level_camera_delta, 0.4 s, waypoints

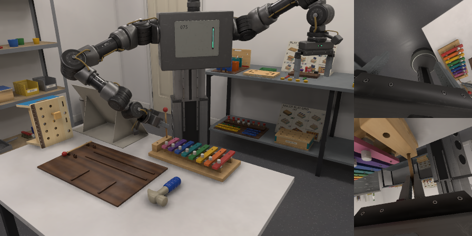R -69 523 1259, 64 56 52, -63 1 78, 7. L 498 242 1049, 0 100 0, -99 0 -14, 110. Base. Camera 643, -1 36 93, 100 3 0

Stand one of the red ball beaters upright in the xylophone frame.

R501511501500500500493 B500500500
